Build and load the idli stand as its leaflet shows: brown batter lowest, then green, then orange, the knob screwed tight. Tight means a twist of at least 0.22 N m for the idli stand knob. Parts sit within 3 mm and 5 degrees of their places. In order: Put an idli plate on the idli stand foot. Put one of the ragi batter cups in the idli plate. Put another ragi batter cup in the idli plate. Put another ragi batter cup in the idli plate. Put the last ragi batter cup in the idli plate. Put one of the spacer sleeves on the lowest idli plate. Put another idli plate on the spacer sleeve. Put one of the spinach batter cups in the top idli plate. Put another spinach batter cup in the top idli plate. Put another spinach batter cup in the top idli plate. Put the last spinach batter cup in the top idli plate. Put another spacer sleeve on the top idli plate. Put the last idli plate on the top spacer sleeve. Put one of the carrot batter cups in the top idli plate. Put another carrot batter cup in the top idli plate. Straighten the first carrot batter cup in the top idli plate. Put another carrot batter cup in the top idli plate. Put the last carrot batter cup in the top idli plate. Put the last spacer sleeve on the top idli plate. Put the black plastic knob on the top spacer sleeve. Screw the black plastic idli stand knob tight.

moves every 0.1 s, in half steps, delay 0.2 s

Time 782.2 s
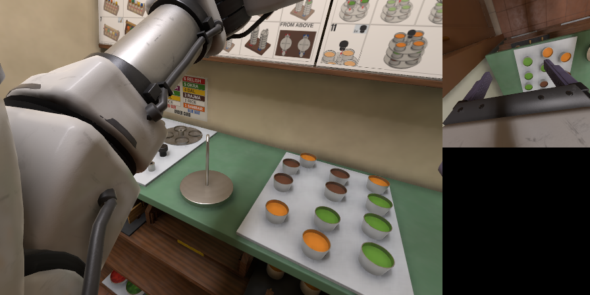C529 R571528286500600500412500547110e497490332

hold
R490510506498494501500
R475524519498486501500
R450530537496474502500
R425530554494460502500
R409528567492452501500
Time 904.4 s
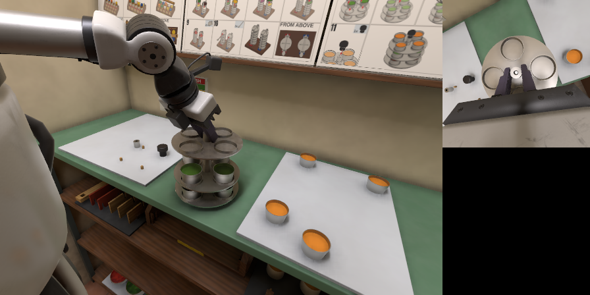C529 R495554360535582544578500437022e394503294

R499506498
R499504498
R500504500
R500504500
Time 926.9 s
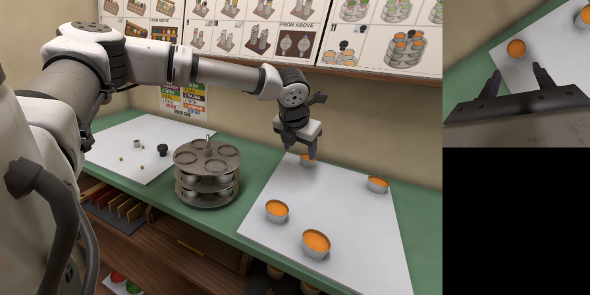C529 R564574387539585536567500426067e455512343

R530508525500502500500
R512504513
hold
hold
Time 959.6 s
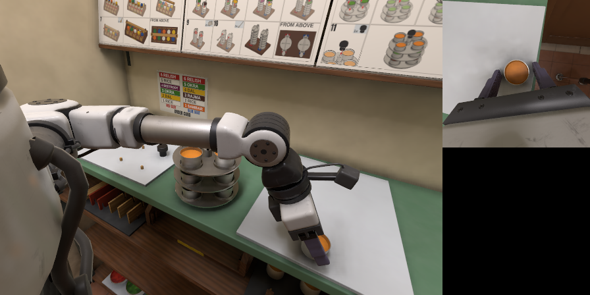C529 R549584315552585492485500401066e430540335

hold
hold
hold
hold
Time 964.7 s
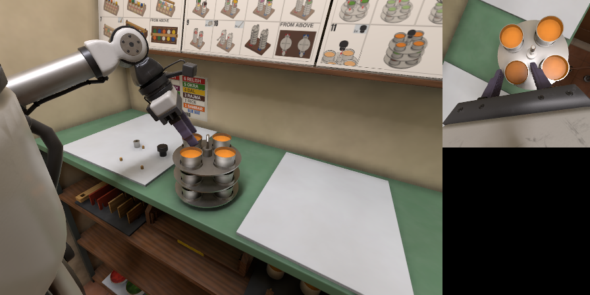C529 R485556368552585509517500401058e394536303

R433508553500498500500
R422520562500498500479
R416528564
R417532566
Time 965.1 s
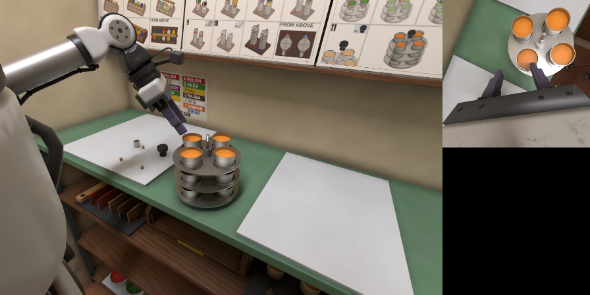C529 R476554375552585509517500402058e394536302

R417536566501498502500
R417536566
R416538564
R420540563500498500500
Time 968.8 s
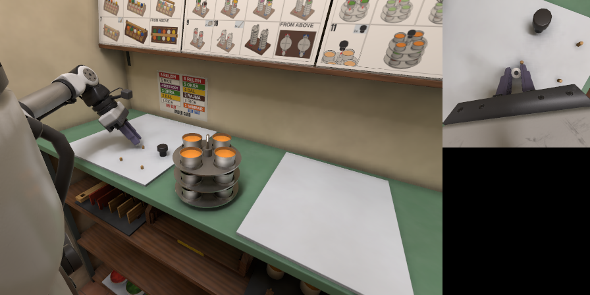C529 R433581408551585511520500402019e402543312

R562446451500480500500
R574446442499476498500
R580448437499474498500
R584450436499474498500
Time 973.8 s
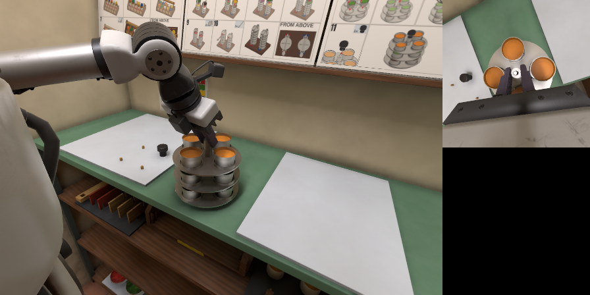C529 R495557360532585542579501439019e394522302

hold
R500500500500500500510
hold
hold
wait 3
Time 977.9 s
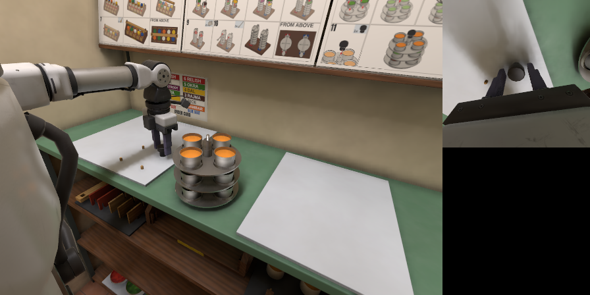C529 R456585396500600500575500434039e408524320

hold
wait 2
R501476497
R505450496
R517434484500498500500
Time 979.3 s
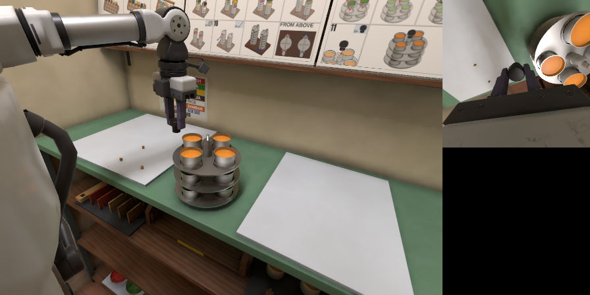C529 R475553378499600501578501437032e409506317

R562444440498494501500
R561452443
R554464448500496500500
R537486463
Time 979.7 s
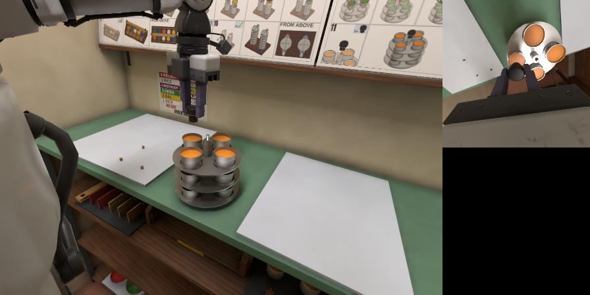C529 R488540365499600500580501440032e413498318

R521504478
R511510489
R505506496499500498500
hold
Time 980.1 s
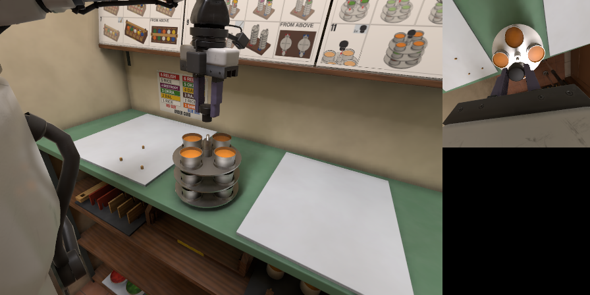C529 R494539359499600500581501441032e415496318

hold
hold
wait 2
R501514502
R503526501
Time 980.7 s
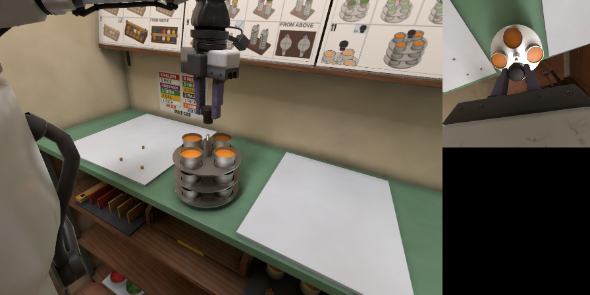C529 R494540359500600500581500441032e415496319

R502530499
R500526500
R498516501
R500510500
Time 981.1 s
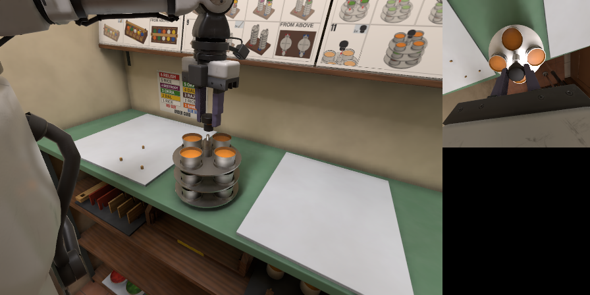C529 R494546359500600500581500441032e415499319

hold
hold
hold
R498502501
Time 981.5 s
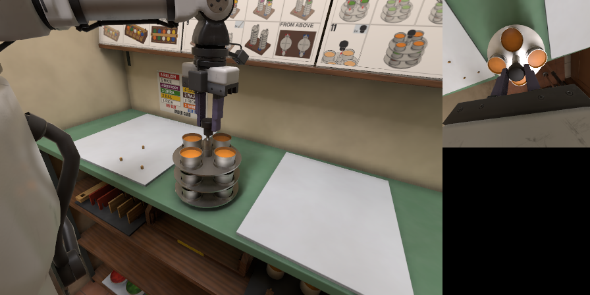C529 R494547359500600500581500441032e414499319

R498506501
R500510500
R502510499
R500510500
R500506500
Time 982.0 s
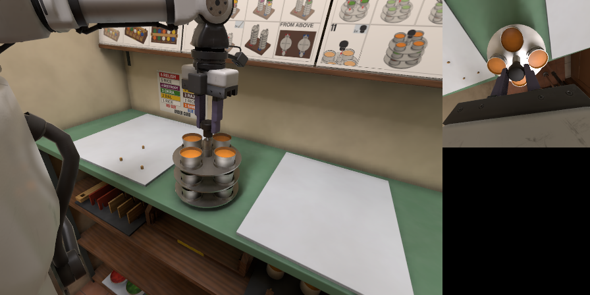C529 R494549359500600500581500441032e414500320

R500504500
hold
hold
R501504502500526500500
R501504502500556500500
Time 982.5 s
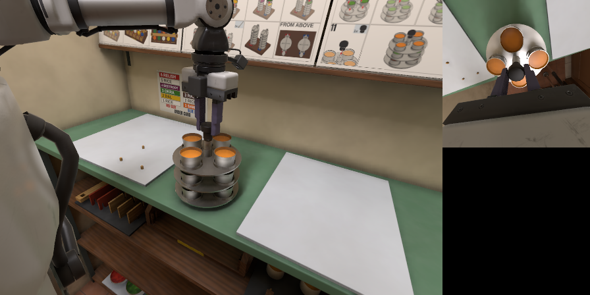C529 R494549359500600500581500441032e414500320

R501504502500582500500
R501504502500602500500
R501504502500612500500e500518506
R501504502500614500500e501506502
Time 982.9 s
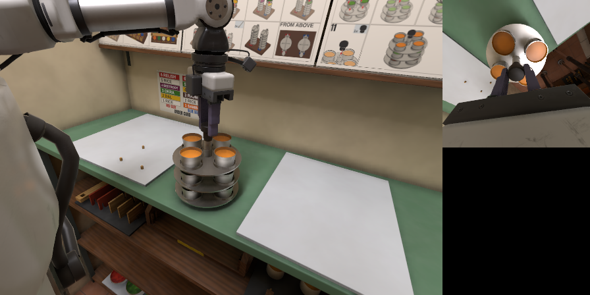C529 R494549359500600500545500411032e414504321

R500504500500614500500
R500504500500616500500e500500500
R500504500500616500500
R500504500500614500500e500500500
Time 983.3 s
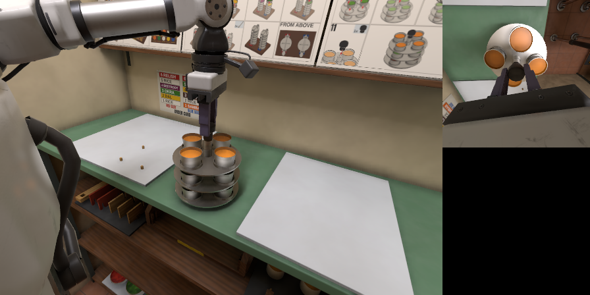C529 R494550359500600500453500412032e414507322

R500504500500614500500e499496498
R500504500500614500500e500500500
R500504500500614500500e499498498
R500504500500614500500
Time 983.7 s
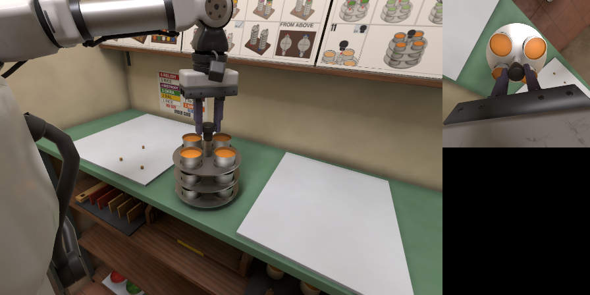C529 R494550359500600500402500478032e414507322

R500504500500614500500e501506502
R500504500500610500500e499496498
R500504500500592500500
R500504500500570500500
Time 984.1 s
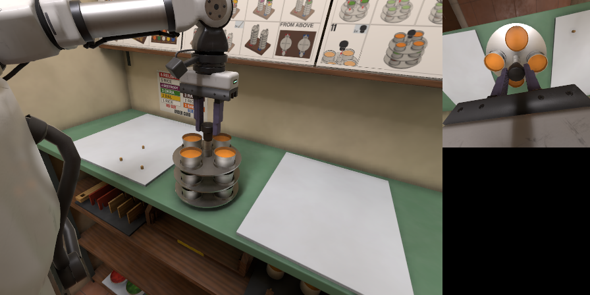C529 R494550359500600500414500550032e414507322

R500504500500538500500
R500504500500512500500
hold
hold
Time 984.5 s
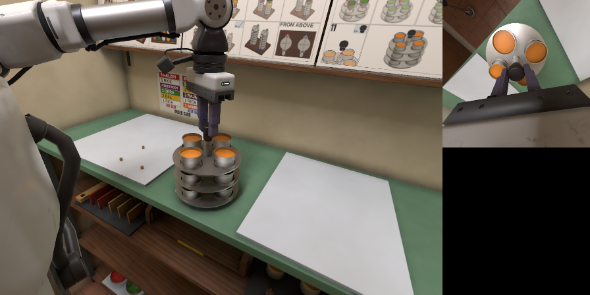C529 R494550359500600500442500582032e414509323

R500500500
hold
hold
hold
R500500500500500500510
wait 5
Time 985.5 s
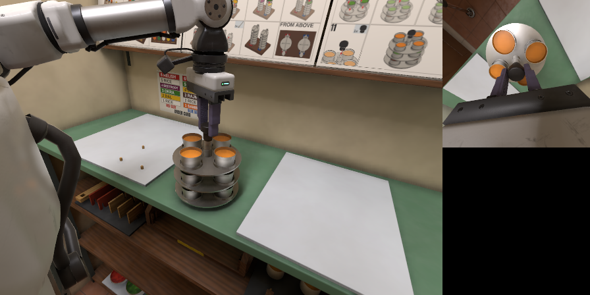C529 R494550359500600500442500582040e414509323

R500502500500490500500
R501502502500466500500
R501502502500436500500
R500502500500408500500
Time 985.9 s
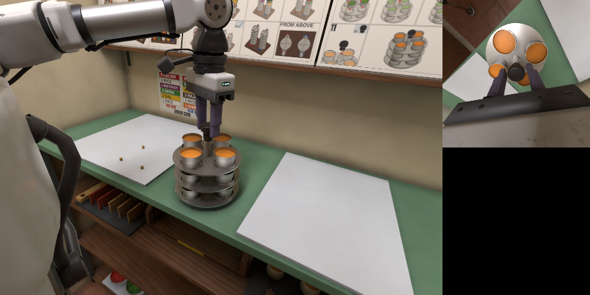C529 R494550359500600500433500574042e414509322

R499500498500392500500
R500500500500386500500
R500500500500384500500e502456484
R500500500500384500500
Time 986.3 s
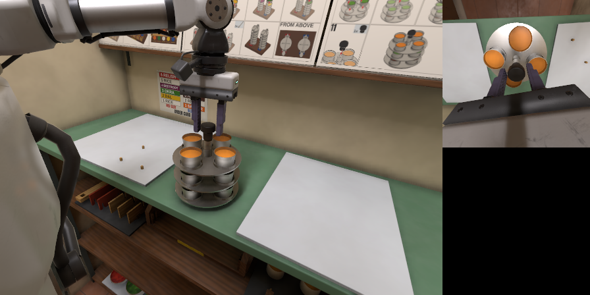C529 R494550359500600500400500507042e414502320

R500500500500384500500e500488496
R500500500500384500500
R500500500499384498500e497502499
R500498500500384500500e499498498
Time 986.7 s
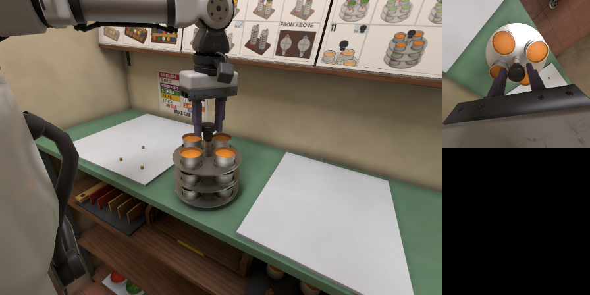C529 R494550359499600500431500428042e415496318

R500500500500384500500e499508503
R500500500500384500500e499498498
R500502500500384500500e498506501
R500500500500384500500e499498498
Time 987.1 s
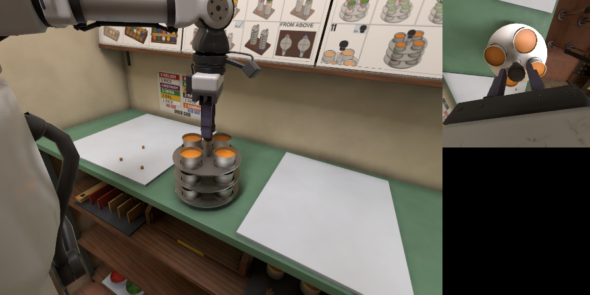C529 R494550359500600500512500401042e415497318

R500500500502384499500e498506501
R500500500500384500500e499496498
R500500500500384500500e499504503
R500498500500384500500e500498500
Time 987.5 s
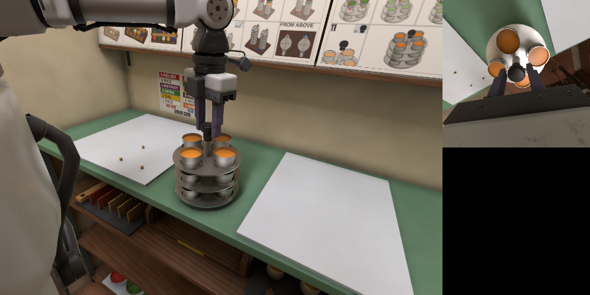C529 R494550359500600500584500446042e414497318

R500500500500384500500e499508503
R500500500500384500500
R500500500500384500500e501494497
R500500500500384500500e500500500
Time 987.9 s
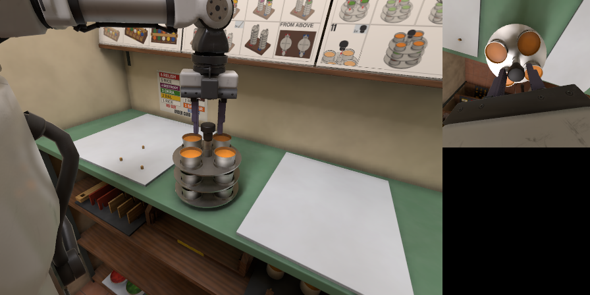C529 R494550359500600500595500530042e414497318

R500502500500384500500e499506503
R500500500500384500500e500500500
R500500500500392500500
R500500500500412500500
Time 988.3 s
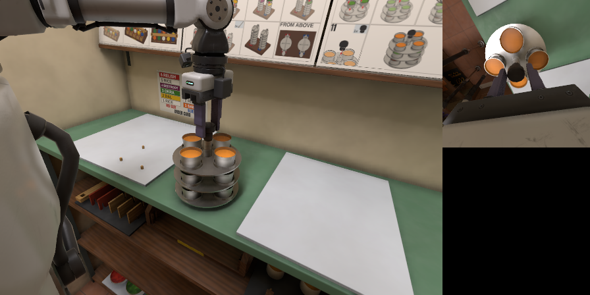C529 R494550359500600500538500593042e414497318

R500500500500438500477
R500500500500470500500
hold
hold
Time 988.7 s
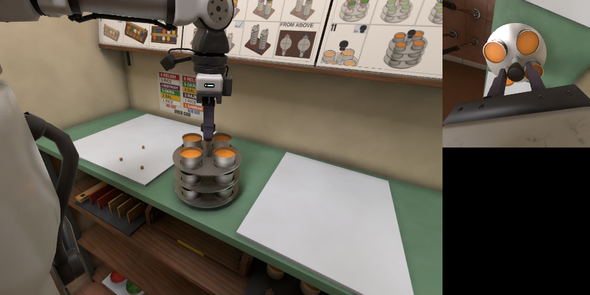C529 R494550359500600500491500600042e415491316

hold
hold
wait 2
R500500500500526500500
R500500500500558500500e494528511
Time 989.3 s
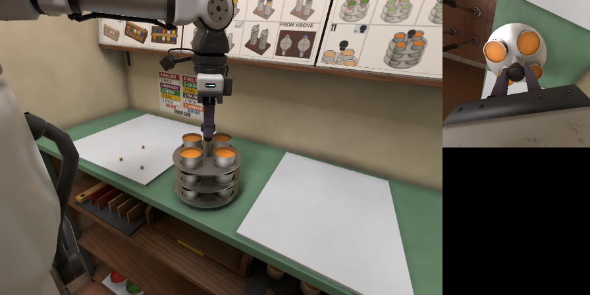C529 R494550359500600500491500600032e415492316

R500500500500586500500
R500500500500604500500
R500500500500614500500
R501500502500616500500
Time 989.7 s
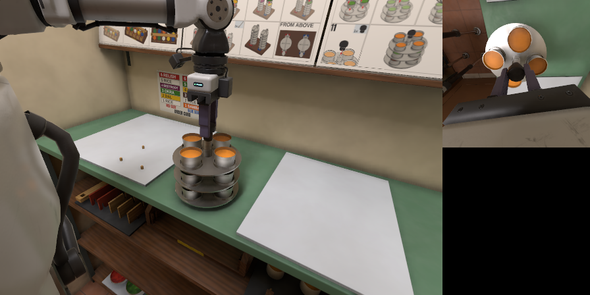C529 R494550359500600500549500587032e414498319

R501500502500616500500e498546516
R499500503500616500500
R501500502500616500500e501504502
R501500502500616500500
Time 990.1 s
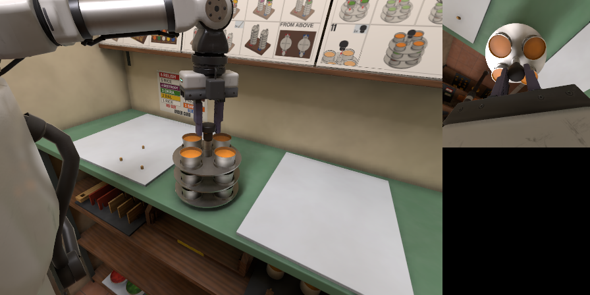C529 R494550359500600500596500529032e414505321

R501500502500616500500e499494498
R501500502500616500500e499494498
R501500502502616499500
R501500502502616499500e499498498
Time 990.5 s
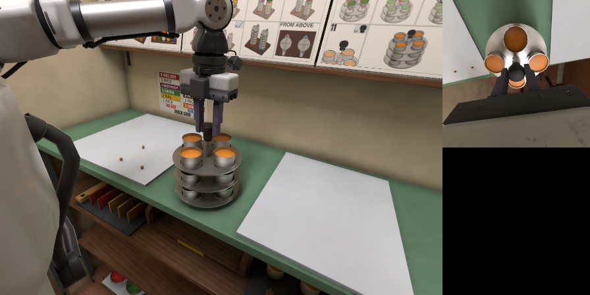C529 R494550359500600500577500436032e414507322

R501500502500616500500
R503500501500616500500e501490497
R503500501500618500500e502492499
R503500501502618499500e501504502
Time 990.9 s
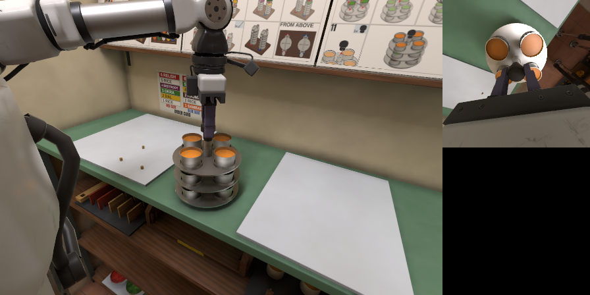C529 R494550359500600500511500401032e414508322

R503500501500616500500e500498500
R503500501500616500500
R502500499502616499500e499498498
R502500499500616500500e499494498
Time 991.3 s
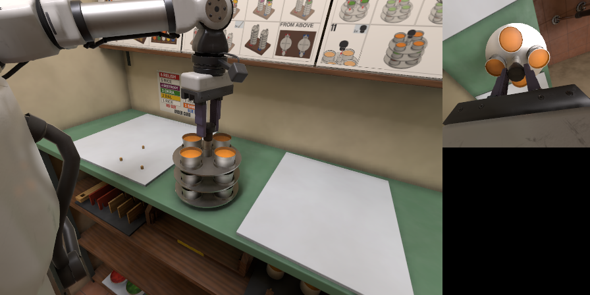C529 R494550359500600500423500437032e414508322

R502500499500616500500e499494498
R502500499500616500500e499496498
R500500500500616500500
R500500500500614500500
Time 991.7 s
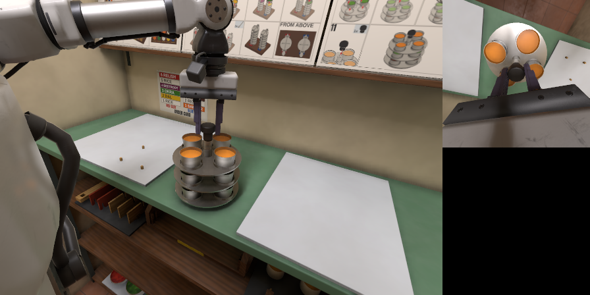C529 R494550359500600500400500508032e414507322

R500500500500594500500
R500500500500570500500
R500500500500540500500
hold
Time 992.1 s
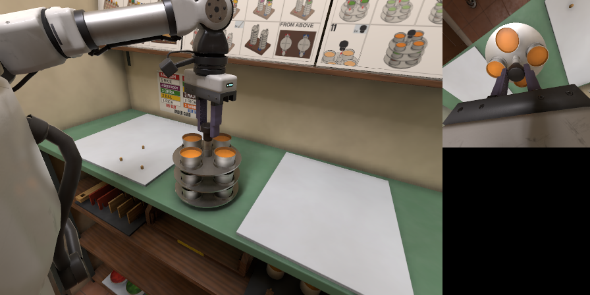C529 R494550359500600500433500575032e414511323

hold
hold
R500498500500500500510
hold
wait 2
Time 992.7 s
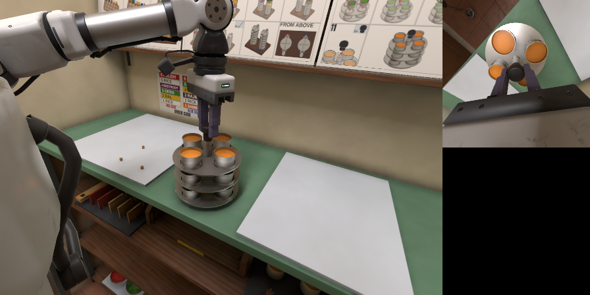C529 R494550359500600500443500582032e414513324

hold
hold
R500502500500486500500e498490496
R500502500500460500500
R500500500500430500500
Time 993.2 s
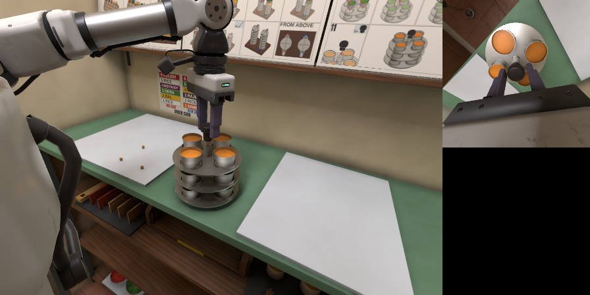C529 R494550359500600500442500581042e414512324

R500498500500404500500
R500500500500388500500
R500500500500384500500
R500500500500384500500
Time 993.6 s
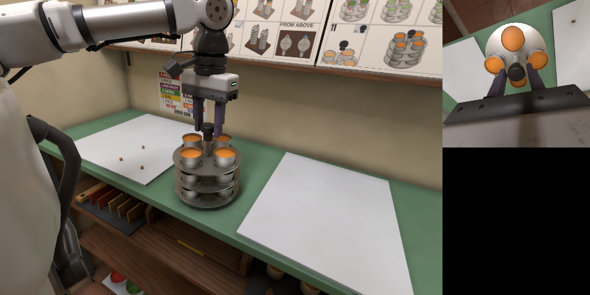C529 R494550359499600500411499545042e414508322

R500500500499384498500e500458483
R500500500501384497500
R500500500500384500500e501480491
R500500500500384500500e501494497
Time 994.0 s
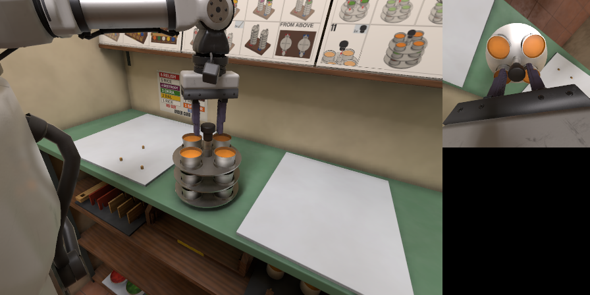C529 R494550359500600500408500460042e414500319

R500500500500384500500e498504501
R500500500500384500500e500500500
R500500500500384500500e498504501
R500500500500384500500e499498498
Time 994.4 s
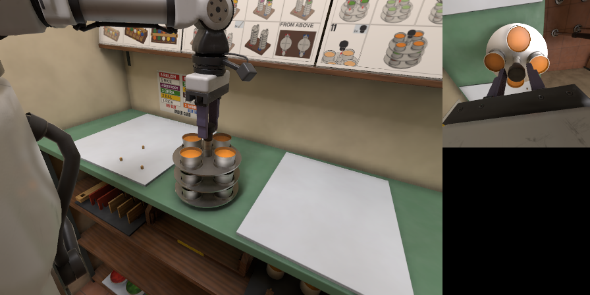C529 R494550359500600500483500401042e415497318

R500500500500384500500e498504501
R500500500500384500500e500500500
R500500500500384500500e498504501
R500500500500384500500e499498498
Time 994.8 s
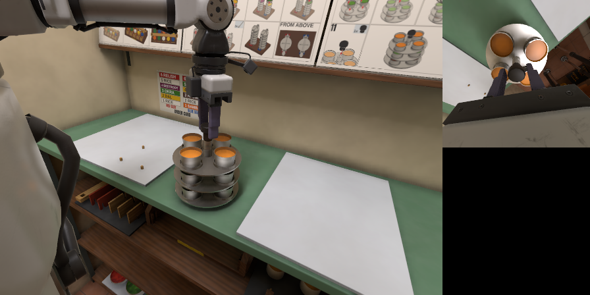C529 R494550359500600500557500418042e414497318

R500500500500384500500e498504501
R500500500500384500500e500500500
R500500500500384500500e501492497
R500500500500384500500e499496498
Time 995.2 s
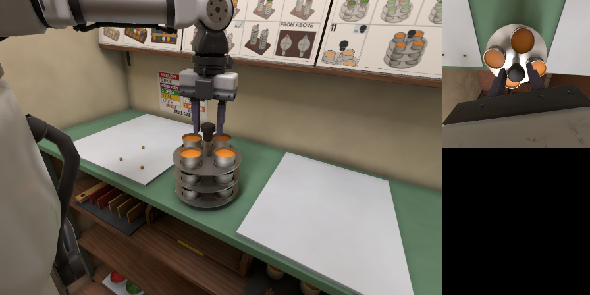C529 R494550359500600500600500491042e414497318

R500500500500384500500e500500500
R500500500500384500500e501504502
R500500500500384500500
R502500499500396500500
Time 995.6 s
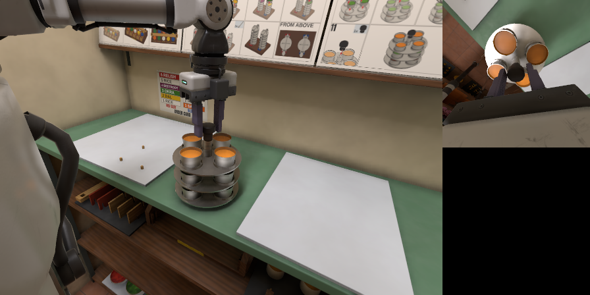C529 R494550359500600500562500578042e414497318

R500500500500416500500e505478491
R500500500500446500477e501502502
R498500501500476500500
hold
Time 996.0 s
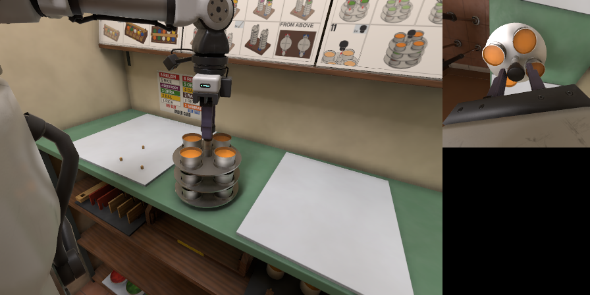C529 R494550359500600500496500600042e415493317

hold
hold
hold
hold
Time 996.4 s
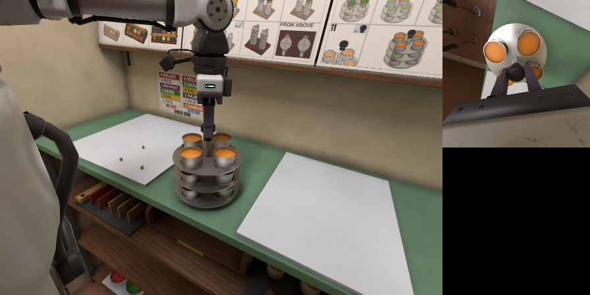C529 R494550359500600500490500600033e415493317

hold
R500500500500528500500
R500500500500558500500
R500500500500584500500
R500500500500604500500e496542517
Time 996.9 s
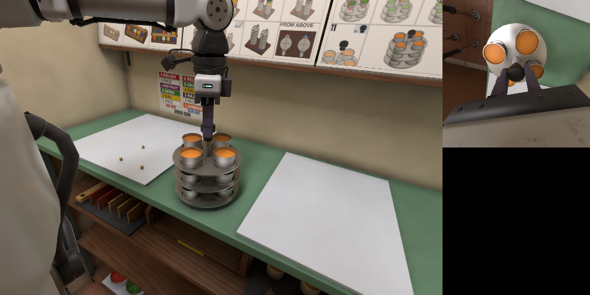C529 R494550359500600500505500600032e415494317

R501500502500614500500
R501500502500616500500
R501500502500616500500
R501500502500616500500
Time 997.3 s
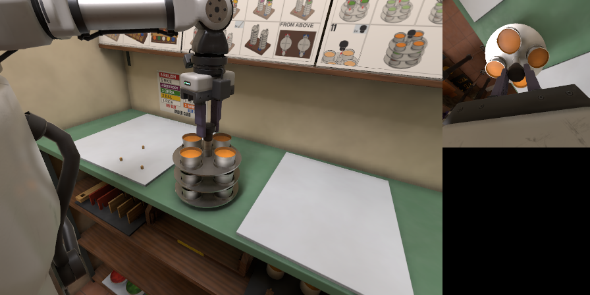C529 R494550359500600500581500559032e414504321

R501500502500616500500e501504502
R501500502500616500500
R501500502500616500500e501490497
R501500502500618500500
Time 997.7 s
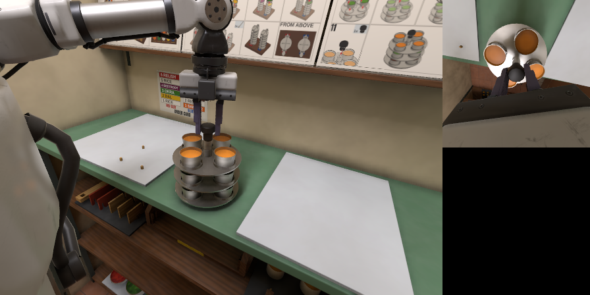C529 R494551359500600500597500475032e414508322

R501500502502616499500e500502500
R501500502502616499500e499496498
R501500502502616499500
R501500502500616500500e499496498
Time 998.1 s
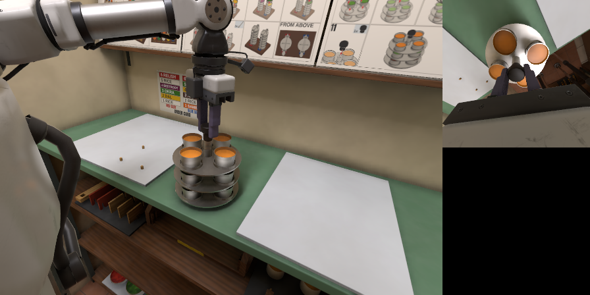C529 R494551359500600500552500415032e414508322

R501500502500616500500e502494499
R501500502502616499500e498492496
R501500502502616499500e499494498
R501500502502616499500
